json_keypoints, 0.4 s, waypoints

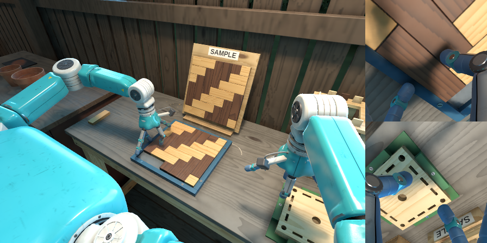R 392 -468 150, 0 1 -100, 100 8 0, 43, tips 0 -28 123, 93 0 112, 0 28 123, -94 0 110. L 440 -2 36, -2 -15 -99, -2 -99 15, 43, tips 0 29 124, 95 0 109, 0 -28 123, -96 0 109. Base. Camera 4 -444 588, 65 46 -60, 55 -83 -4
{"right": {"points": [391.9, -469.1, 269.7, 360.6, -470.9, 149.8, 423.1, -466.0, 149.7], "thumb": [0.0, -28.2, 123.3], "index": [92.8, 0.0, 111.6], "middle": [0.0, 27.9, 123.0], "ring": [-94.5, 0.0, 110.1]}, "left": {"points": [442.3, 16.2, 154.7, 439.7, -33.3, 41.0, 440.7, 29.3, 31.3], "thumb": [0.0, 28.6, 123.5], "index": [95.4, 0.0, 109.0], "middle": [0.0, -28.1, 122.9], "ring": [-95.8, 0.0, 109.0]}, "base": [0.0, 0.0, 0.000]}

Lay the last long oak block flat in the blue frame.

{"right": {"points": [391.7, -469.1, 269.8, 360.5, -470.9, 149.8, 422.8, -466.0, 149.8], "thumb": [0.0, -27.8, 123.2], "index": [96.3, 0.0, 108.3], "middle": [0.0, 28.4, 123.3], "ring": [-96.7, 0.0, 108.0]}, "left": {"points": [441.2, 12.4, 163.8, 439.6, -32.9, 48.3, 440.8, 30.3, 41.0], "thumb": [0.0, 28.8, 123.5], "index": [95.8, 0.0, 108.6], "middle": [0.0, -28.3, 122.8], "ring": [-95.7, 0.0, 108.8]}, "base": [-0.2, 0.0, 0.000]}
